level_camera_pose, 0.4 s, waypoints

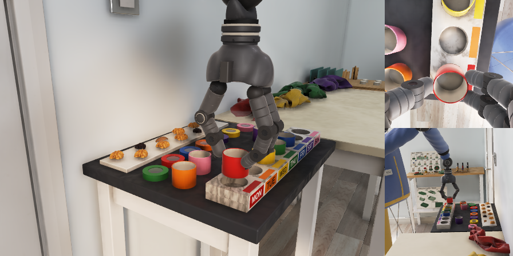R 74 187 507, 0 100 0, 82 0 -57, 38, tips 0 -31 176, 15 30 178, -15 30 178. Camera 274, 0 28 96, 100 -1 0
R519547377500600500582500443038t500500500i500500500m500500500

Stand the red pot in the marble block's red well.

R518548376500600500582500443023t500508498i500494498m500494498
